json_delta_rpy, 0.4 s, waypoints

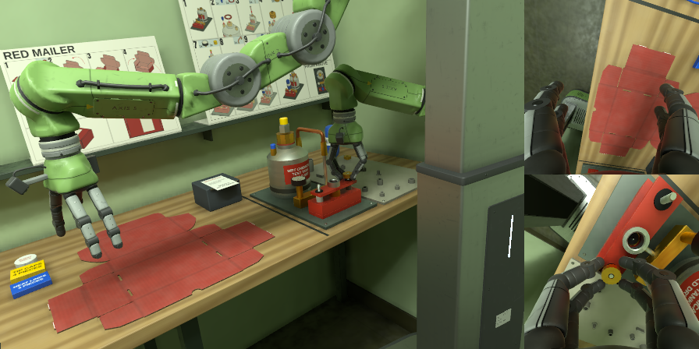R 237 94 90, 0 0 -100, 70 72 0, 18, tips 18 -17 147, 18 18 146, -18 17 147, -18 -18 147. L 73 764 179, 0 0 -100, 92 40 0, 126, tips 18 74 147, 18 -74 147, -18 -74 147, -18 74 147. Base. Camera -633 701 458, 88 -35 -31, -41 -91 -12

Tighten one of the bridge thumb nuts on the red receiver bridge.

{"right": {"position": {"x": -0.1, "y": -1.1, "z": -0.6}, "rotation": {"roll": 0.1, "pitch": 0.0, "yaw": 52.6}, "grip": 0.13, "thumb": {"thumb_x": -0.2, "thumb_y": 0.3, "thumb_z": -0.2}, "index": {"index_x": 0.0, "index_y": -1.3, "index_z": 0.2}, "middle": {"middle_x": 0.0, "middle_y": -0.9, "middle_z": -0.1}, "ring": {"ring_x": 0.0, "ring_y": 1.3, "ring_z": -0.1}}, "left": {"position": {"x": 0.2, "y": -0.3, "z": 0.4}}, "base": {"forward": 0.1, "left": 0.0, "turn_left": 0.0}}
